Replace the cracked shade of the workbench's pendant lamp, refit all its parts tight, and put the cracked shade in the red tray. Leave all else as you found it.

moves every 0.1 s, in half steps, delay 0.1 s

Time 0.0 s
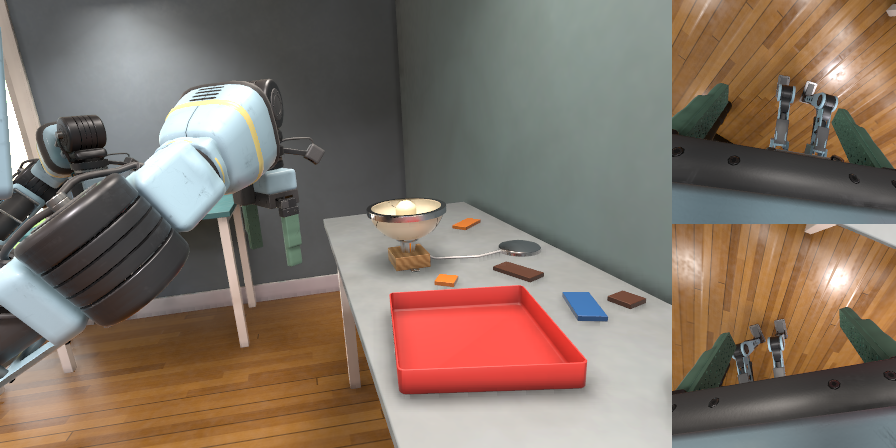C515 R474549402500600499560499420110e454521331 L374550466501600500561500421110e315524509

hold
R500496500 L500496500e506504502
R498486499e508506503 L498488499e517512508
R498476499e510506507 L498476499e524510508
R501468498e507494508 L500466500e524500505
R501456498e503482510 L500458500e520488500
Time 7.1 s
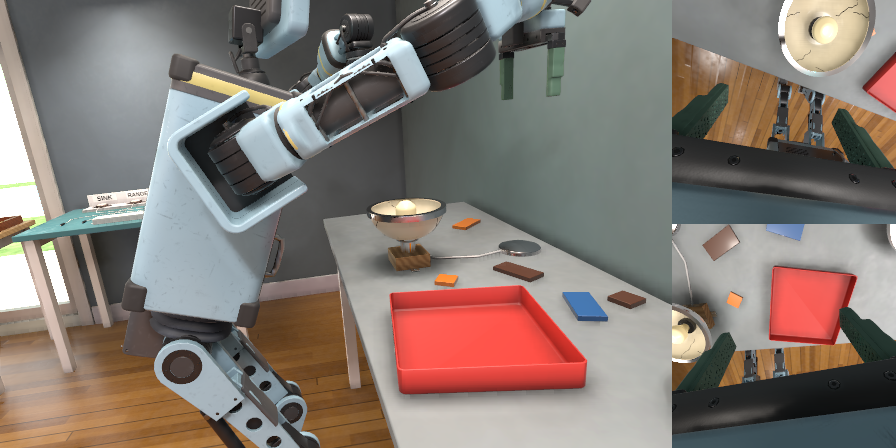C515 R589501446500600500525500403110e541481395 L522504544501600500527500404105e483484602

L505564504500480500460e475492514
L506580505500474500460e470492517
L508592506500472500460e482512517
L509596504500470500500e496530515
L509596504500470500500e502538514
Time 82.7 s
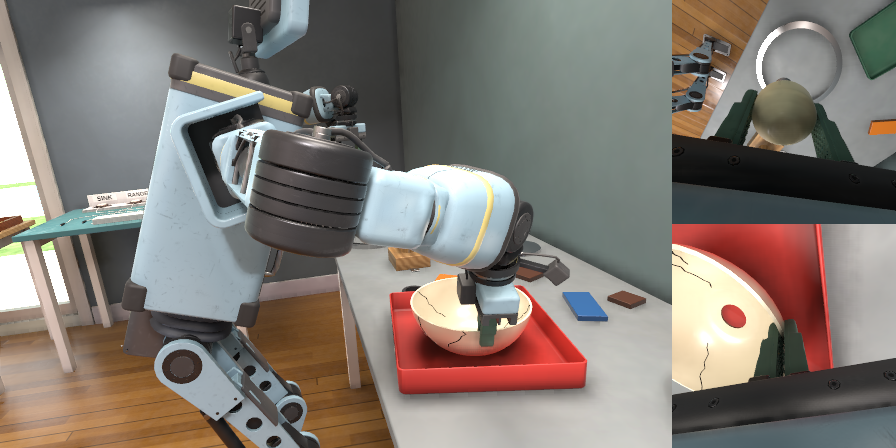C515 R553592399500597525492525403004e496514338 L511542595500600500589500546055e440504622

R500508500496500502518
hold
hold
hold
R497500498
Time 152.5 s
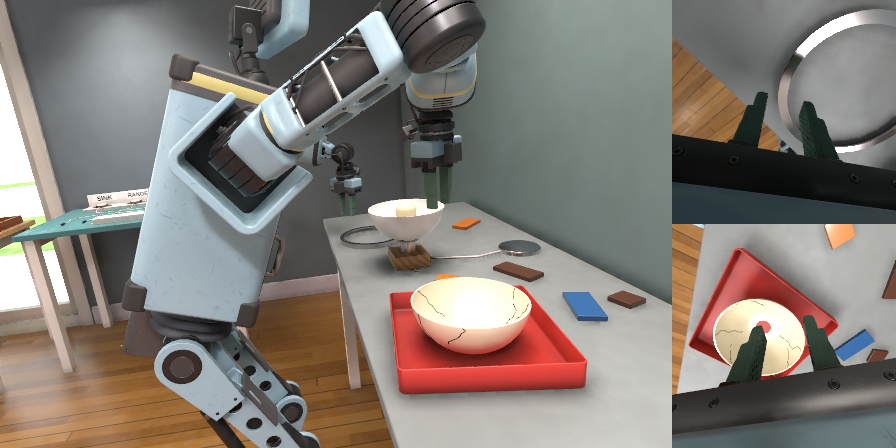C515 R550550455500600500571500571040e533475382 L506588613500600500571500430035e431515622

L500514500500500500497e509494502
L501532498
L503544500
L500550500
L499546502
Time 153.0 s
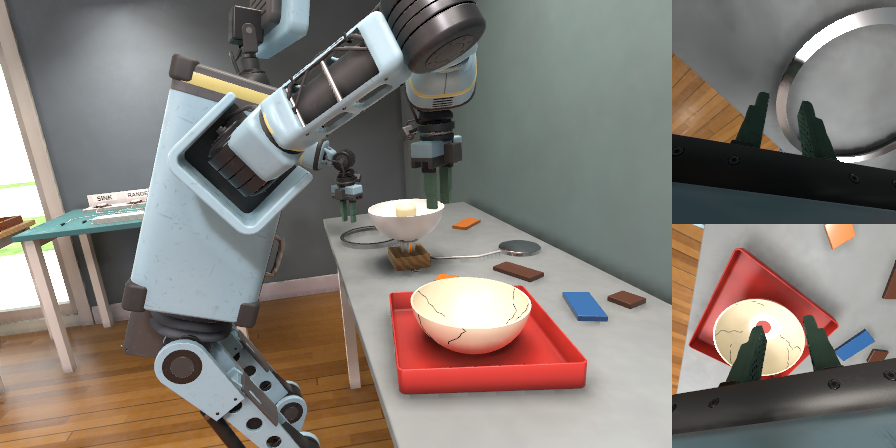C515 R550550455500600500571500571040e533475382 L507597613500600500571500430032e434515622

L498540499
L498534499
L500528500
L500516500
hold
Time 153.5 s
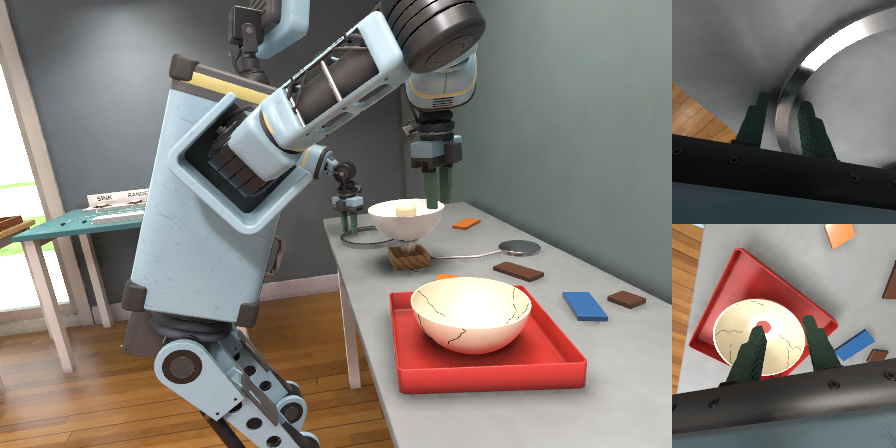C515 R550550455500600500571500571040e533475382 L506605612500600500571500430032e437517622

L500500500
hold
L500500500500500500477
hold
hold
hold
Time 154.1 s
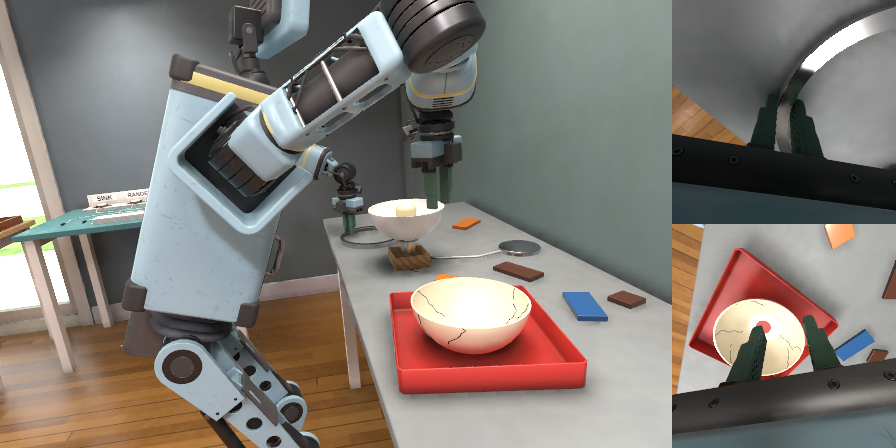C515 R550550455500600500571500571040e533475382 L506605612500600500571500430013e437517622

L500496500
L500478500500500500496
L502456501
L503432500
L500412500
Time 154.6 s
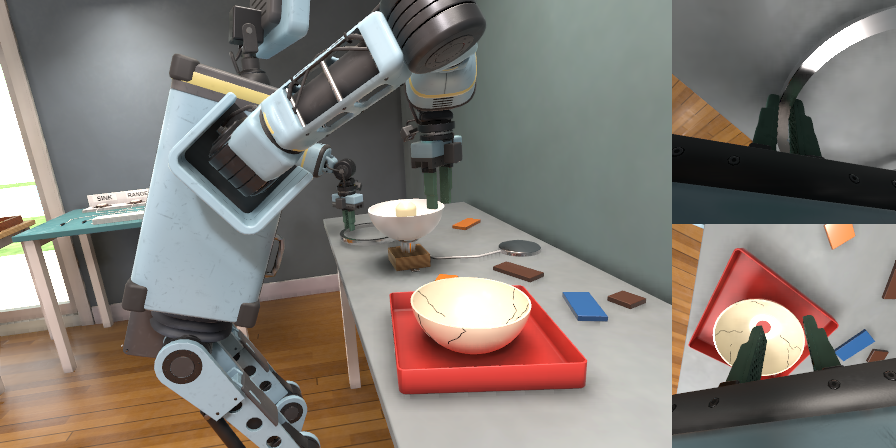C515 R550550455500600500571500571040e533475382 L506599613500600500571500430013e434515622

L500400500
L500398500
L503398500
R500500503 L504400498
R504498521 L506410489
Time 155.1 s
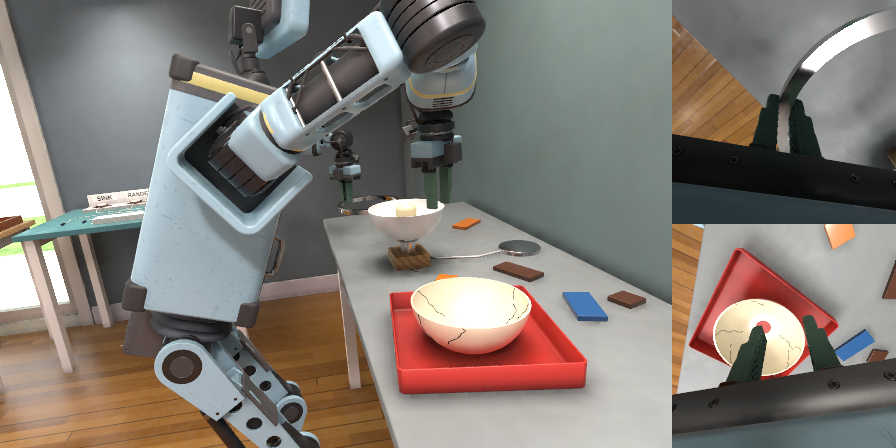C515 R550550455500600500571500571040e533475382 L506571612501600500571500430013e430512622

R511494546 L507422478
R516492572 L513438462
R521490593 L519456447e533482502
R523490602 L523474430e543478500
R524488605 L528488416
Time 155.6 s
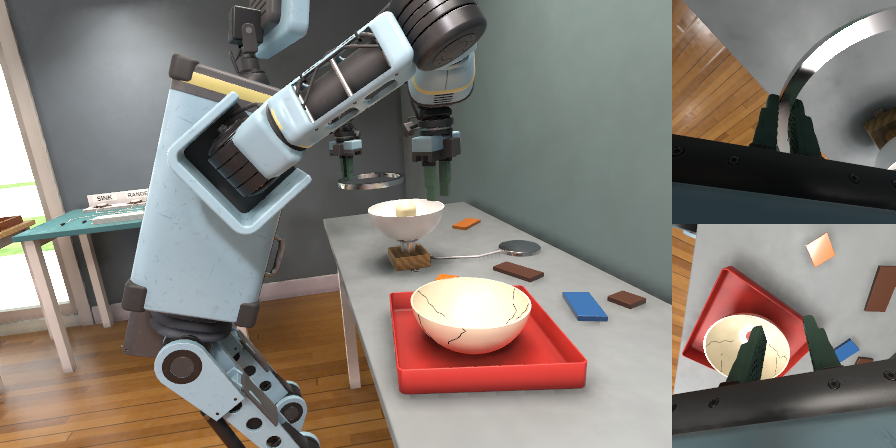C515 R553548473500600500571500571040e539473402 L510554602500600500571500430013e437507622

R524488605 L531498406
R523488602 L530502403
R522488601 L530502400e574484488
R521490593 L531502401e579478481
R516492572 L531500401e584480475
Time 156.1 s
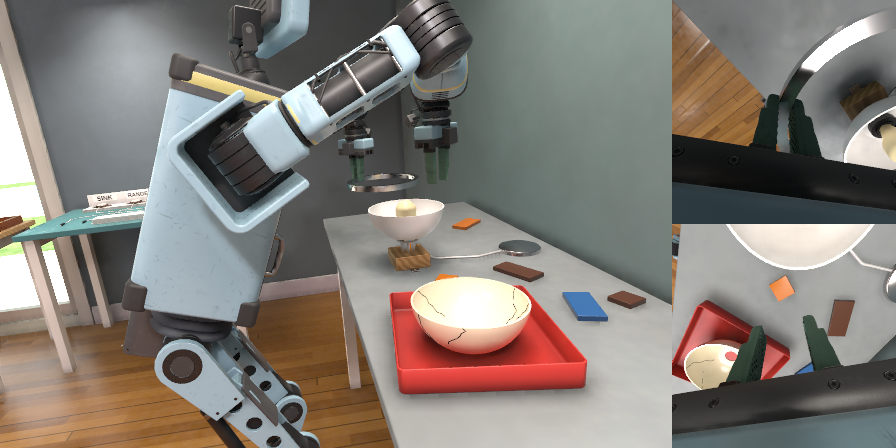C515 R559545501500600500570500571040e541476429 L518553576500600501571500430013e457503619

R511494548 L531500401e586484469
R508500523 L528502406e581486465
R502500507 L526502415e576488462
L522500434e556488469
L514502455
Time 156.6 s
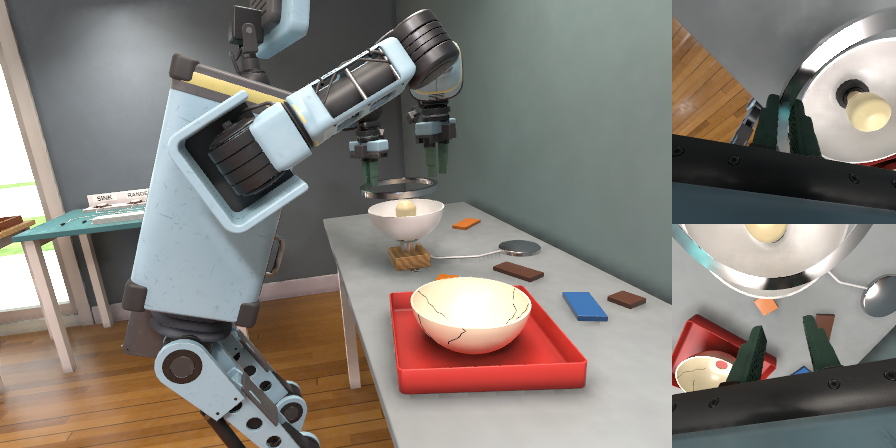C515 R562544511500600500570500571040e541478436 L525553553500600500571500430013e475499612

L508498479
hold
L500498500
L500498500
R500502500 L500502500
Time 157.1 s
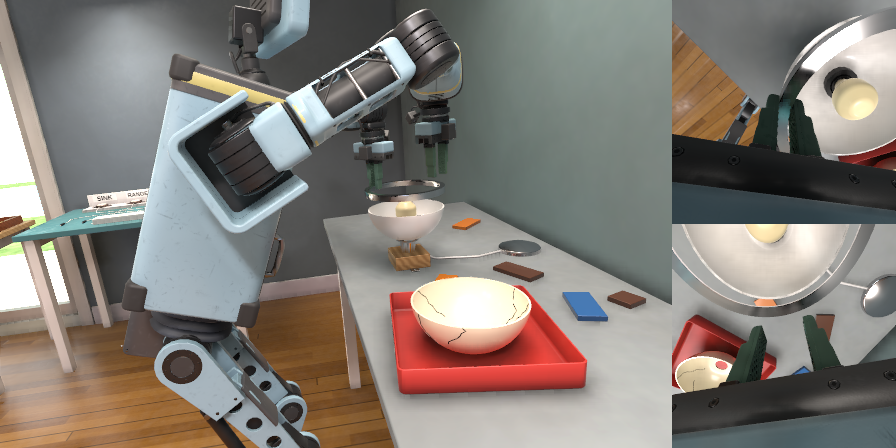C515 R561544510500600500570500571040e541478436 L527554547500600500571500430013e480498608

R500520500 L501512498502500501500
R500538503 L504524498500500503500
R500552503 L505528496500500503500
R499558504 L505524496502500504500
R499552504 L502514497
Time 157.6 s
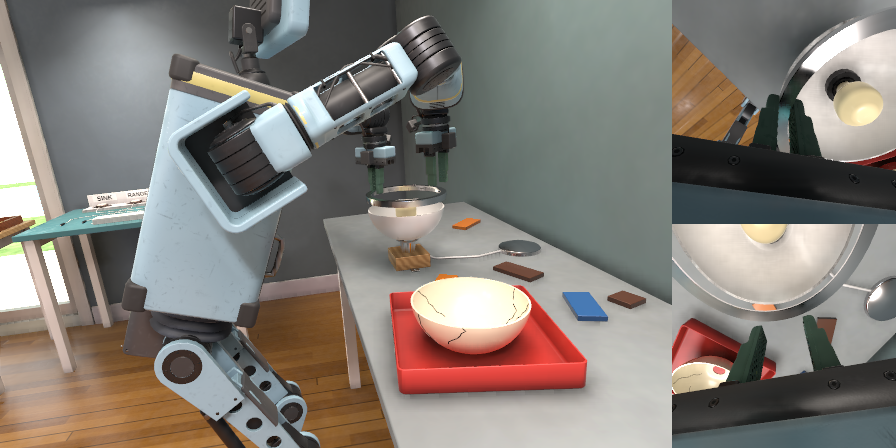C515 R562551511500600500571500571040e542481437 L527558547498600501571502430013e482500608

R499542502 L501506498
R499532502 L500504500
R499528502 L500506500
R500524500 L500506500502500504500
R500522500 L500504500502500504500
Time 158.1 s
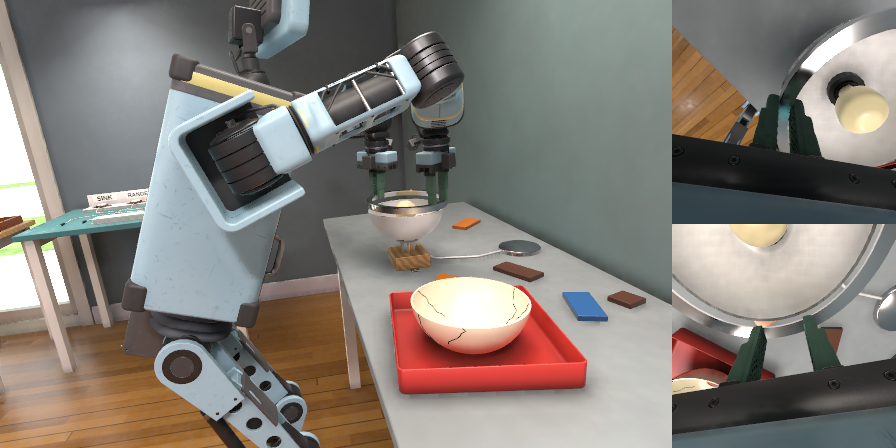C515 R561562511500600500570500571040e544486438 L528561546497600502571504430013e483502607

R499516502 L498504503
R496510505 L495506504
R495506506 L494508505497500498500
R496504505 L495512504495500496500
L498516503495500496500
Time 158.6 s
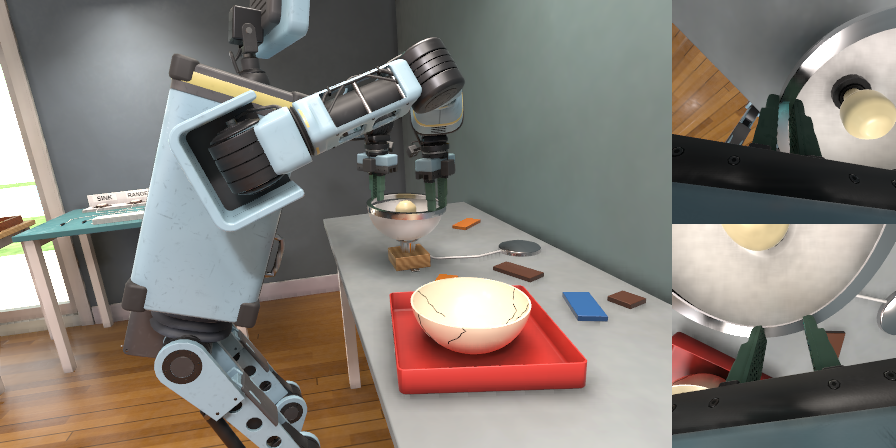C515 R561565512500600500570500571040e544488439 L527562547495600503571506430013e484502607

R496504505 L498518503495500496500
R498506503 L498518503497500498500
R498508503 L499520502497500498500
L499522502
R498508503
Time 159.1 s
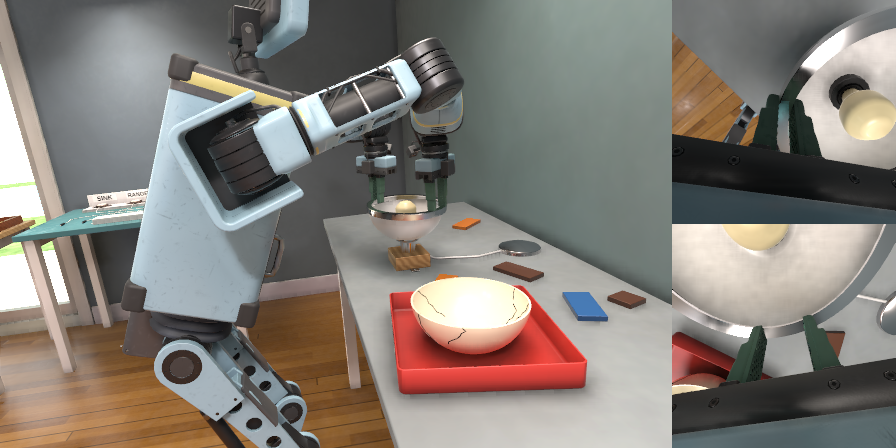C515 R561565512501600500570500571040e544488440 L527564547498600501571502430013e482504608

hold
hold
R499492502 L499508502
R500474500 L499498502
R502446497e492466491 L499488502
R502430494 L499476502
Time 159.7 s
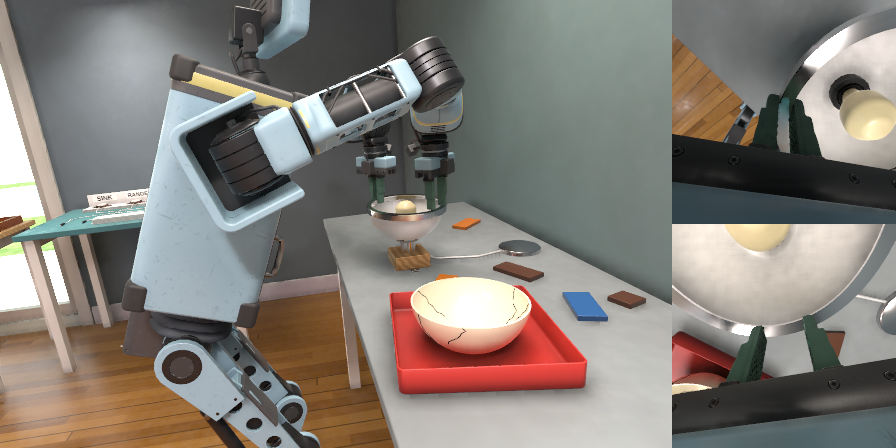C515 R561562512500600500570500571040e543485438 L527564547498600500571501430013e482504608

R502426494 L499462502500500497500
R500436493 L499456502
R501448496 L496456505498500496500
R498464499 L496456505
R497484500 L495470504
